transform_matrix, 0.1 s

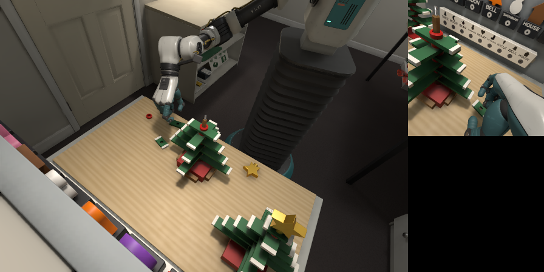R 518 -467 130, 4 33 -94, 99 -14 -1, 25, tips 16 19 107, 16 74 108, 7 44 74, -10 40 66, -22 39 60. Base. Camera 989 -284 637, -64 -10 -77, -28 95 11
matrix: 0.135 0.990 0.041 0.518 0.934 -0.141 0.329 -0.467 0.332 -0.006 -0.943 0.130; gripper: 0.025; thumb: 0.016 0.019 0.107; index: 0.016 0.074 0.108; middle: 0.007 0.044 0.074; ring: -0.010 0.040 0.066; little: -0.022 0.039 0.060
base: 0.000 0.000 0.000

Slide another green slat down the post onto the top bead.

matrix: 0.087 0.996 0.023 0.482 0.939 -0.089 0.332 -0.488 0.333 -0.007 -0.943 0.093; middle: 0.007 0.044 0.073; ring: -0.010 0.040 0.065; little: -0.021 0.039 0.060
